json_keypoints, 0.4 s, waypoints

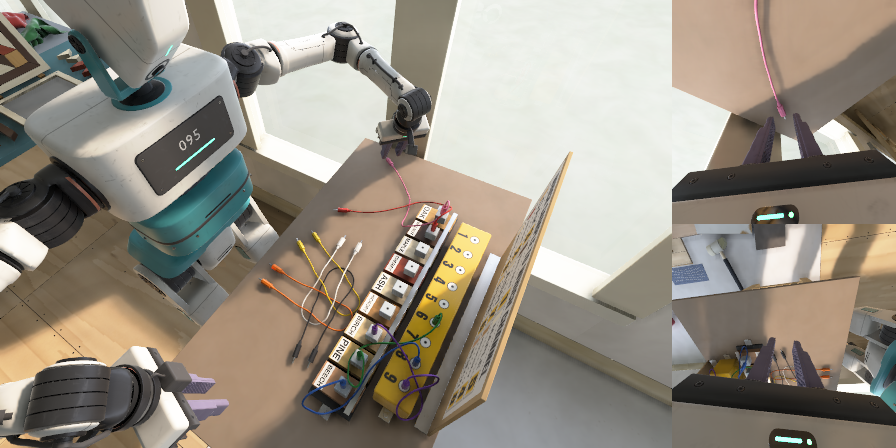R 400 -297 170, 7 25 -97, -96 26 0, 33. L 337 486 56, -29 28 -91, -70 -71 1, 35. Base. Camera 655 -271 788, -35 49 -80, 84 53 -4
{"right": {"points": [392.3, -327.1, 286.1, 425.5, -303.6, 170.2, 374.9, -289.8, 170.4]}, "left": {"points": [372.3, 452.3, 166.0, 317.9, 466.4, 56.6, 356.1, 505.3, 56.2]}, "base": [0.0, 0.0, 0.000]}

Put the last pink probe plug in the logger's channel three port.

{"right": {"points": [392.2, -327.1, 286.1, 425.4, -303.6, 170.2, 374.8, -289.7, 170.4]}, "left": {"points": [367.6, 454.5, 123.6, 314.7, 474.4, 14.3, 356.8, 509.0, 13.8]}}
